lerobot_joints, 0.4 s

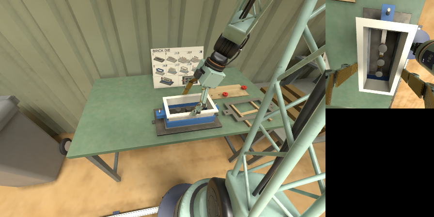R joints 18 17 134 32 38 48, 514 -45 145, 2 33 -94, -100 5 -1, 159. Torso joints 70. Base. Head -11 48. Camera 57 195 648, 66 -13 -74, -19 -98 0
{"j1.pos": 18.4, "j2.pos": 17.4, "j3.pos": 134.0, "j4.pos": 31.7, "j5.pos": 38.1, "j6.pos": 47.6, "grip.pos": 91, "t1.pos": 69.9, "forward.pos": 0.0, "left.pos": 0.0, "turn_left.pos": 0.0, "pan.pos": -11.1, "tilt.pos": 47.9}

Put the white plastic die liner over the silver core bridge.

{"j1.pos": 18.3, "j2.pos": 19.7, "j3.pos": 135.2, "j4.pos": 34.3, "j5.pos": 35.0, "j6.pos": 44.4, "grip.pos": 84, "t1.pos": 70.0, "forward.pos": 0.0, "left.pos": 0.2, "turn_left.pos": 0.0, "pan.pos": -11.1, "tilt.pos": 47.9}
